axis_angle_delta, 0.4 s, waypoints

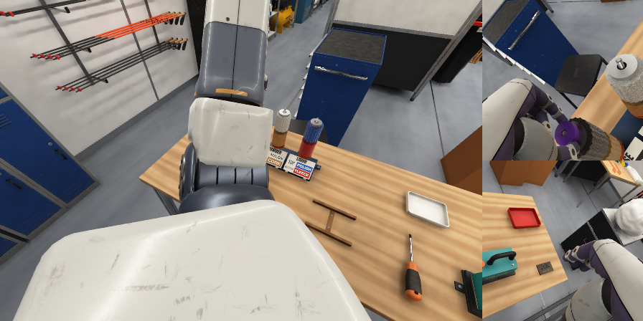R 610 -135 455, 0 0 -100, 100 0 0, 96, tips 15 -12 123, 21 106 124, 4 106 125, -13 107 122, -28 104 102. L 253 717 236, 0 0 -100, -89 -45 0, 13, tips 16 -26 124, 15 -65 125, 6 -43 71, -10 -40 63, -21 -40 57. Base. Head 79 49. Camera 65 75 649, 13 64 -76, 98 -20 0

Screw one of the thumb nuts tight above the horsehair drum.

right position: 0.0 0.1 0.0
left position: 0.0 0.0 0.0; rotation: -0.01 -0.01 -1.00 33.2; gripper: 0.0; thumb: 0.0 -1.8 -0.5; index: 0.3 1.7 -0.5; middle: 0.0 0.0 -0.5; ring: 0.0 0.0 -0.5; little: 0.0 -0.1 -0.3
base: 0.0 0.0 0.0
head: -0.2 0.0
